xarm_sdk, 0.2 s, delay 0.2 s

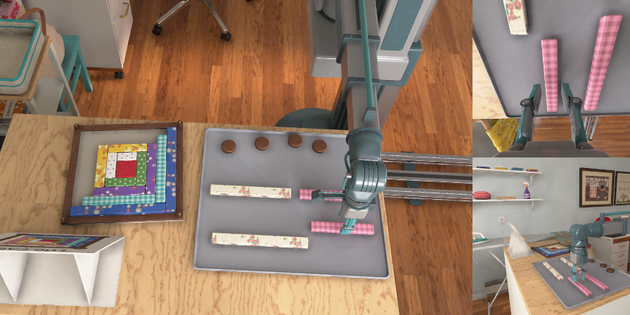R 77 692 52, 0 0 -100, -1 -100 0, 37. Camera 373 1256 1220, -1 -54 -84, -100 -3 3
arm.set_servo_cartesian([77.0, 691.8, 52.3, -179.8, 0.0, -0.5])
arm.set_gripper_position(325)

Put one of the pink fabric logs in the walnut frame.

arm.set_servo_cartesian([76.2, 691.8, 40.2, -179.8, 0.1, -0.5])
